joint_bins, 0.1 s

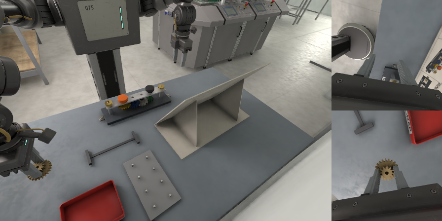R joints 109 26 -132 55 -71 33 -142, 650 -398 950, 1 1 -100, 98 -18 1, 33. L joints 126 38 -116 132 -69 19 91, 407 251 995, 0 0 -100, 100 0 0, 56. Torso joints 681. Base. Camera 996 -227 1401, -57 41 -71, 53 85 6

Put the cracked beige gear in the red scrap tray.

130 131 132 136 128 123 132 52 130 130 129 133 128 128 131 129 128 144 128 136
